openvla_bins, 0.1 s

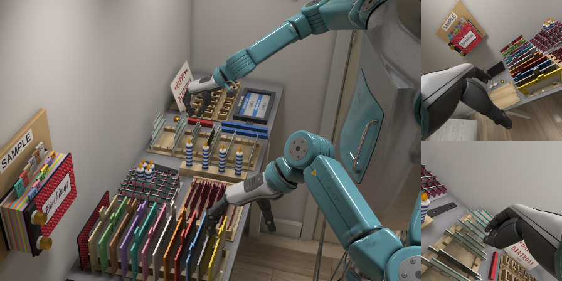R -48 -88 1678, -16 79 60, -95 -28 11, 7, tips 14 36 125, 24 59 126, 6 58 125. L 62 169 1068, -3 82 57, 100 3 2, 96, tips 15 12 123, 21 -106 124, 4 -106 125. Base. Camera 1016, 3 -82 -57

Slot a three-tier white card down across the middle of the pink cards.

128 131 131 128 128 128 18 128 128 128 128 128 128 128 128 128 128 128 128 128 128 128 255 128 128 128 128 128 128 128 128 128 128 128 128
